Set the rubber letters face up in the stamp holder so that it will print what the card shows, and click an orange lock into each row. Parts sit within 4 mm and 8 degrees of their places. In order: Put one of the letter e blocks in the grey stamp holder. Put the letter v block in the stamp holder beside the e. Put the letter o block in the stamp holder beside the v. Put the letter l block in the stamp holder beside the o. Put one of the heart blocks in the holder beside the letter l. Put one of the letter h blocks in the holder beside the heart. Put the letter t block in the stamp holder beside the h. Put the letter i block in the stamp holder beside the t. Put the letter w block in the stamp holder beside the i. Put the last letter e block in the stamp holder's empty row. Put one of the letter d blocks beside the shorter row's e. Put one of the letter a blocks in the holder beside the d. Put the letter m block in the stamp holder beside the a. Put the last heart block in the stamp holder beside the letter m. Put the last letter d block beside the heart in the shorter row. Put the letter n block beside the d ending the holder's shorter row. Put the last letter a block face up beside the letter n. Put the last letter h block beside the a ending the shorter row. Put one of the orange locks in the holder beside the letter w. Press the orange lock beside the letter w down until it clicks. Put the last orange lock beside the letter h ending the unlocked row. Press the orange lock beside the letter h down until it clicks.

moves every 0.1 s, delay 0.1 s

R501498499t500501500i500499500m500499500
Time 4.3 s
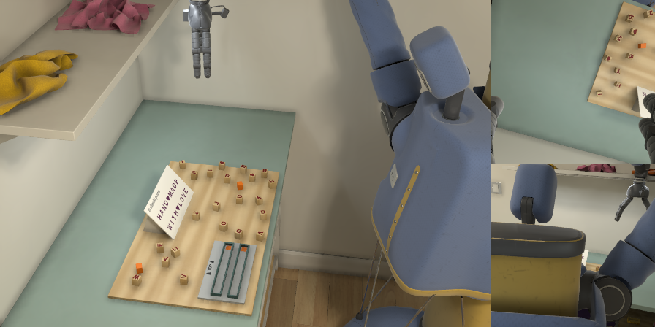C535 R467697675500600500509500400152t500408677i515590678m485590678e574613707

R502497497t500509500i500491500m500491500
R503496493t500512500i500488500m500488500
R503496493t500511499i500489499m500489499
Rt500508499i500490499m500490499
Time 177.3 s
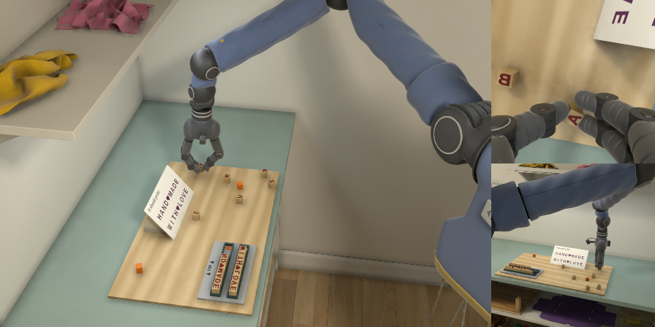C535 R468765632495600502402496483007t500484676i515510676m485517679e569627653

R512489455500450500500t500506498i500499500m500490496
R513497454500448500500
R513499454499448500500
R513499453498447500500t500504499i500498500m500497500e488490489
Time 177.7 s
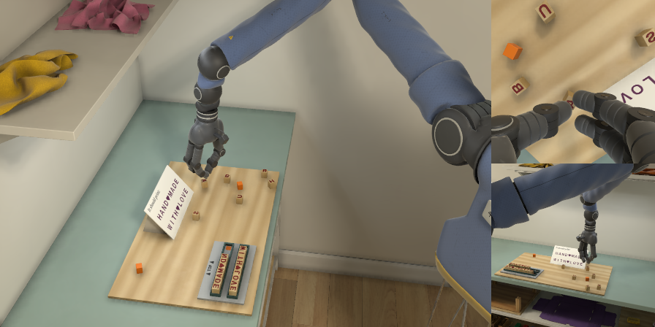C535 R473761613495600499439496421000t500489674i515509676m485509675e567620649

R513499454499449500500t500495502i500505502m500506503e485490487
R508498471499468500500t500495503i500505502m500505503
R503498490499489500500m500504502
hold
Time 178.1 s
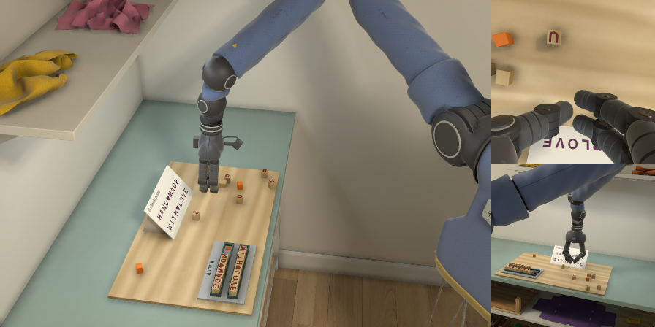C535 R477761597497600495493495400003t500486676i515512677m485512678e563616645

hold
R502498502500497500500t500494500i500506500m500506500
R503498506501491500500t500488500i500512500m500512500
R506498516502479499500
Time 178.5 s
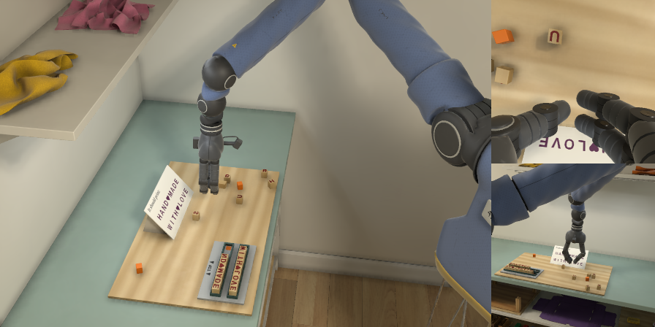C535 R477761598497600495497495400011t500482677i515516678m485516678e564615644

R509498527502467499500
R511498534502460499500e501479488
R512499536502457499500e499478486
R510504532503461500500e496485488
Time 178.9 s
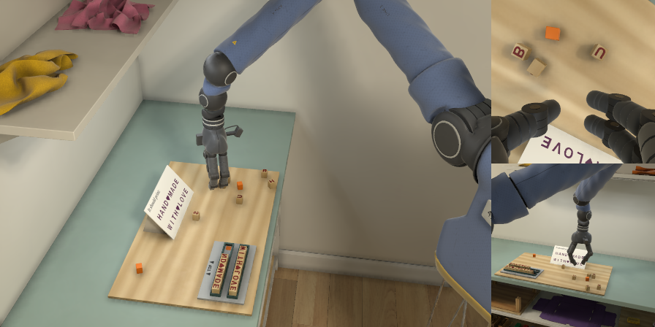C535 R481761611501600497546497411028t500474677i515525678m485524678e565606639

R507511525503469501500e494496493
R506514515502481500500e492504497
R504511507501492500500e493508501
R502506501e495508503
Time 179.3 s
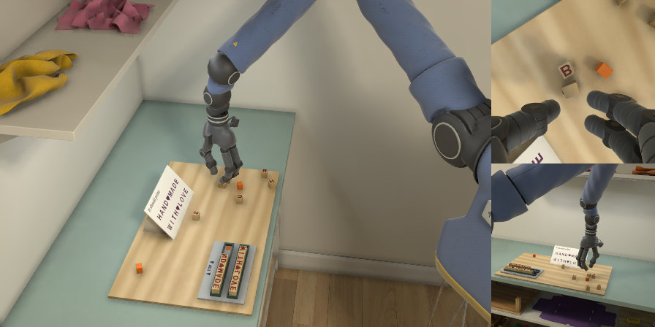C535 R483766620502600500576498435028t500474677i515525678m485524678e563604637

Re496506502
R501498499500500500500
hold
hold
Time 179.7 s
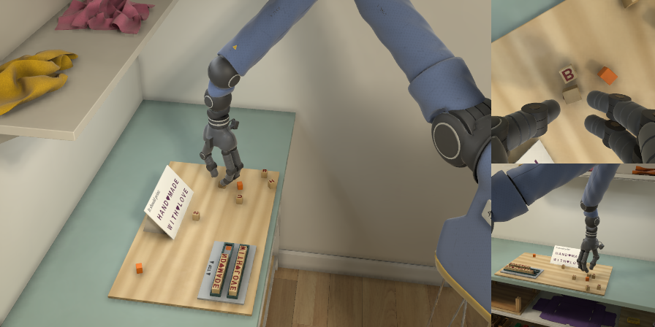C535 R483767620502600500577499436028t500474677i515525678m485524678e563605637

R501500500500499501500
R501502501500497501500
R501505501
R501508500500498500500
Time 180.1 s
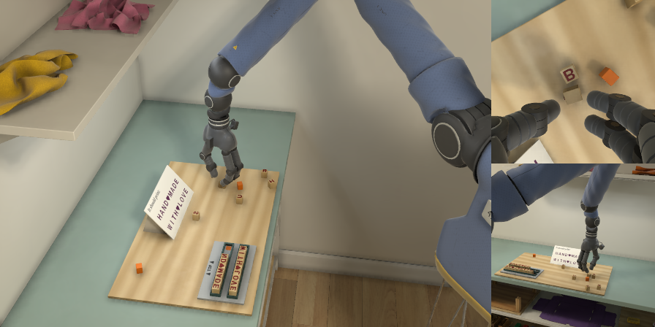C535 R483768621501600500578499438028t500474677i515525678m485524678e562606638

R501510500
R501510500t500502500i500499500m500498500
R501508499t500511500i500491500m500490500
R501505499500500501500t500511500i500489500m500489500
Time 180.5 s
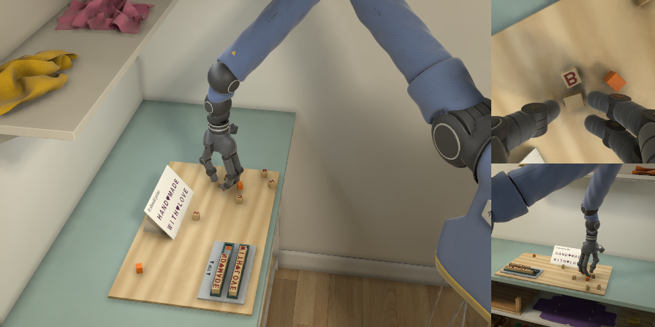C535 R483773621502600500579499439026t500475677i515524678m485523678e560609639

R501502499t500502499i500498500m500498499
Rt500503498i500497499m500499499
Ri500497498m500500499
Rt500506498i500495498m500497499
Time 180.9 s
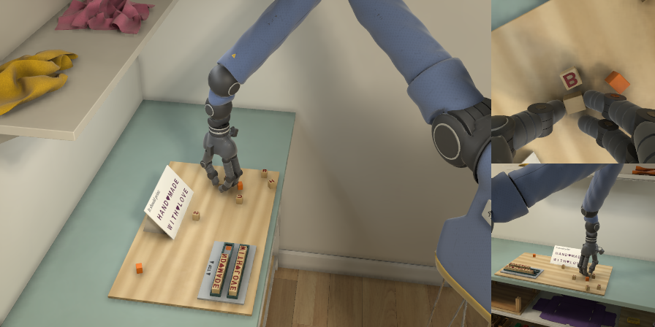C535 R483774621501600500579499439016t500480676i515520678m485517677e560610639

hold
hold
R501498500t500504499
hold
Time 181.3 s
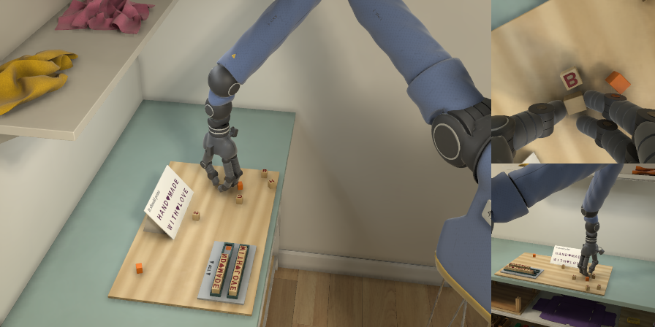C535 R483774621501600500579499439014t500481676i515520678m485515677e560610639

R502498500
R502498500
hold
hold
R501491500
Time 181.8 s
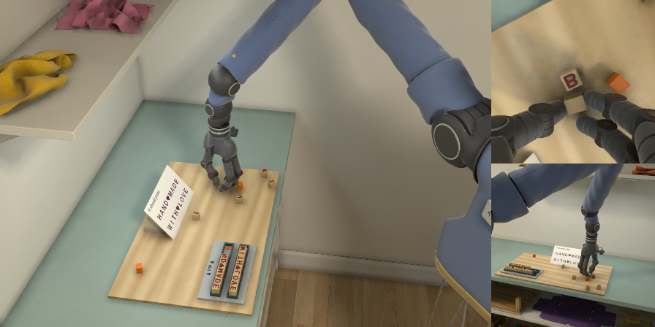C535 R483774621501600500579499439014t500481676i515520678m485514677e560610639

R501483499500499500500
R502472493500494500500
R503467487500487500500
R504475477500476500500e496479483
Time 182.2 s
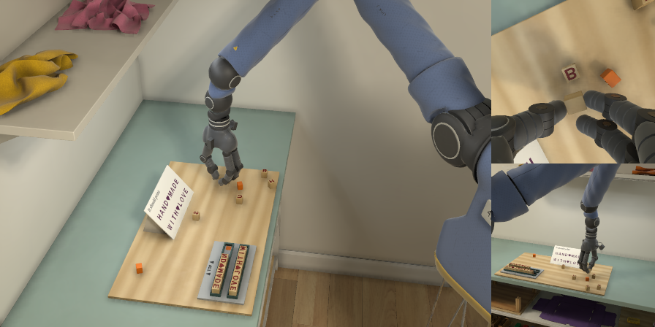C535 R484764619501600500585499447014t500481676i515520678m485514677e564602636

R505489469500467500500e487485480
R506497465500462499500e483489479
R505499463500460500500e483491479
R506498463500460500500
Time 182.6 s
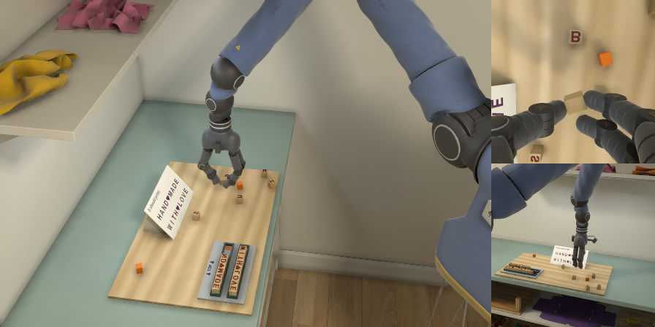C535 R485762604501600501600499499014t500481676i515520678m485514677e558594626

R507498462500459500500
R506498462500459500500
R505499462499460500500e481492476
R506504463499460500500e480497478
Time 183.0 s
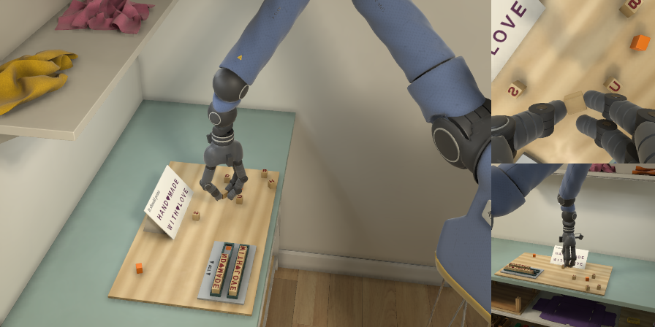C535 R487762588501600502582498557014t500481676i515520678m485514677e551589615

R506511465500462500500e482514497
R505520472500469500500e480526506
R503526481499478500500e477525501
R503521489499488500500
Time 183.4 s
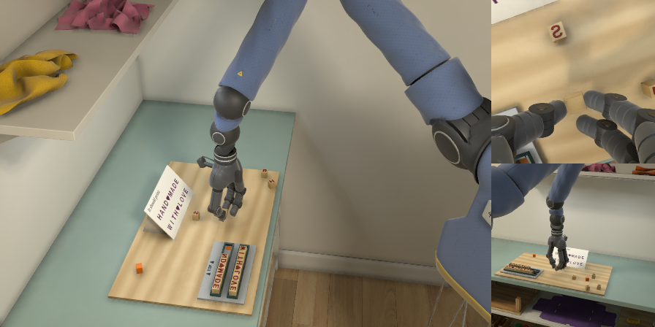C535 R489771576500600502547498588014t500481676i515520678m485514677e542595612

R502512495
R502503498
hold
hold
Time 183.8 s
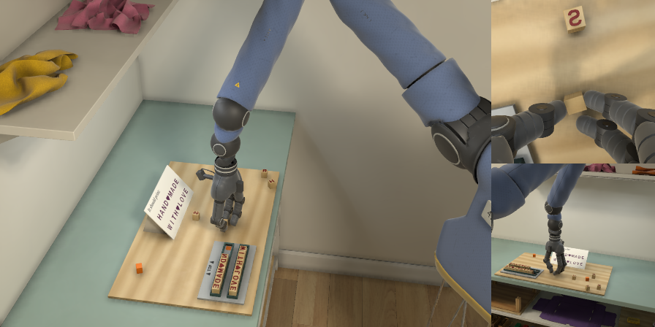C535 R489774574500600502544498590014t500481676i515520678m485514677e540597612

hold
Ri500494498
hold
R501499499
R501501499
R501502500
